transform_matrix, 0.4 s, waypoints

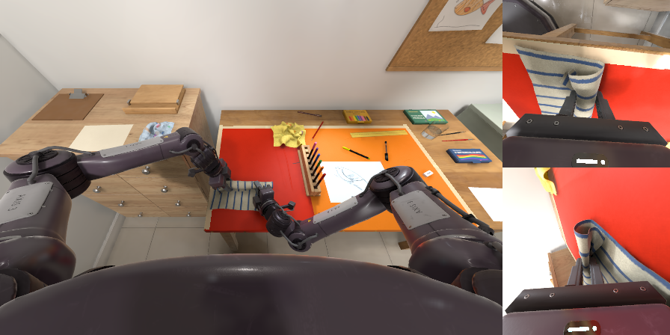R 458 -23 777, 86 31 -40, -42 0 -91, 13. L 466 96 768, 0 -31 -95, 100 1 0, 35. Base. Head 0 56. Camera 127 0 1409, 56 0 -83, 0 -100 0
right matrix: 0.282 -0.419 0.863 0.458 -0.950 0.003 0.312 -0.023 -0.134 -0.908 -0.397 0.777; gripper: 0.013
left matrix: -0.007 1.000 -0.002 0.466 0.951 0.006 -0.311 0.096 -0.311 -0.004 -0.951 0.768; gripper: 0.035
base: 0.000 0.000 0.000
head: 0.000 0.977

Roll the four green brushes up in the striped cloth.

right matrix: 0.283 -0.419 0.863 0.458 -0.950 0.003 0.313 -0.023 -0.134 -0.908 -0.397 0.777; gripper: 0.028
left matrix: -0.008 1.000 -0.001 0.466 0.950 0.007 -0.311 0.096 -0.311 -0.004 -0.951 0.768; gripper: 0.034
head: -0.003 0.977
